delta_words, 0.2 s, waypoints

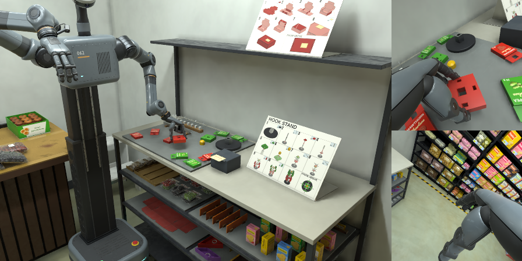R -465 216 1148, 0 100 0, 67 0 -74, 96, tips 17 -13 122, 29 106 123, 6 107 125, -18 107 121. L -114 727 1828, 9 94 -33, -93 -4 -36, 47, tips 16 -4 124, 27 -91 128, 6 -45 64, -14 -43 57. Base. Camera 806, 0 35 94, 100 1 0

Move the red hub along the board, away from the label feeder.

R right 2 near 1 L left 10 down 19 away 3 tipnear 1 close 15t503474498i499516500m500500500r500500500 B500500500
